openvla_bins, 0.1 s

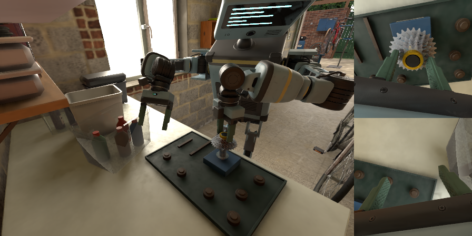R -89 24 589, -19 98 -6, -92 -15 37, 90. L 172 59 587, 4 89 46, 33 42 -85, 50. Base. Camera 480, -5 -88 -46

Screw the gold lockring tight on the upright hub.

128 128 128 128 128 128 208 128 128 128 128 128 128 94 128 128 128
